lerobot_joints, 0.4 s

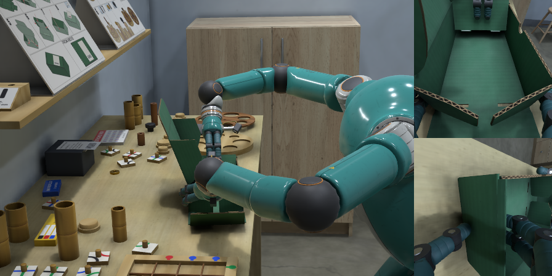R joints 97 79 -59 107 124 -62 -53, 499 -118 41, -7 67 -74, -8 74 67, 33, tips 0 -24 145, 12 26 147, -12 26 147. L joints 87 82 -58 116 -52 42 -143, 483 84 34, 4 -82 -57, -100 -4 -1, 126, tips 0 78 144, 12 -81 143, -12 -73 145. Torso joints 311. Base. Camera 367 1558 635, 8 -95 -29, -100 -8 -3
{"right_j1.pos": 96.9, "right_j2.pos": 79.4, "right_j3.pos": -59.2, "right_j4.pos": 106.8, "right_j5.pos": 124.0, "right_j6.pos": -62.1, "right_j7.pos": -53.3, "right_grip.pos": 26, "right_thumb_x.pos": 0.0, "right_thumb_y.pos": -24.1, "right_thumb_z.pos": 145.2, "right_index_x.pos": 11.5, "right_index_y.pos": 25.7, "right_index_z.pos": 147.2, "right_middle_x.pos": -11.5, "right_middle_y.pos": 25.8, "right_middle_z.pos": 147.4, "left_j1.pos": 87.3, "left_j2.pos": 82.3, "left_j3.pos": -57.5, "left_j4.pos": 115.9, "left_j5.pos": -52.1, "left_j6.pos": 41.8, "left_j7.pos": -143.3, "left_grip.pos": 100, "left_thumb_x.pos": 0.0, "left_thumb_y.pos": 77.7, "left_thumb_z.pos": 144.1, "left_index_x.pos": 11.5, "left_index_y.pos": -80.8, "left_index_z.pos": 142.9, "left_middle_x.pos": -11.5, "left_middle_y.pos": -73.2, "left_middle_z.pos": 145.4, "t1.pos": 310.6, "forward.pos": 0.0, "left.pos": 0.0, "turn_left.pos": 0.0}

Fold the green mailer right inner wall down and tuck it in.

{"right_j1.pos": 98.6, "right_j2.pos": 79.0, "right_j3.pos": -59.9, "right_j4.pos": 106.7, "right_j5.pos": 122.3, "right_j6.pos": -63.8, "right_j7.pos": -51.3, "right_grip.pos": 16, "right_thumb_x.pos": 0.0, "right_thumb_y.pos": -14.1, "right_thumb_z.pos": 142.2, "right_index_x.pos": 11.5, "right_index_y.pos": 16.1, "right_index_z.pos": 144.1, "right_middle_x.pos": -11.5, "right_middle_y.pos": 15.2, "right_middle_z.pos": 144.1, "left_j1.pos": 87.4, "left_j2.pos": 82.3, "left_j3.pos": -57.5, "left_j4.pos": 115.9, "left_j5.pos": -52.1, "left_j6.pos": 41.8, "left_j7.pos": -143.3, "left_grip.pos": 97, "left_thumb_x.pos": 0.0, "left_thumb_y.pos": 72.6, "left_thumb_z.pos": 146.1, "left_index_x.pos": 11.5, "left_index_y.pos": -78.9, "left_index_z.pos": 144.1, "left_middle_x.pos": -11.5, "left_middle_y.pos": -68.4, "left_middle_z.pos": 147.1, "t1.pos": 310.6, "forward.pos": 0.0, "left.pos": 0.1, "turn_left.pos": 0.0}
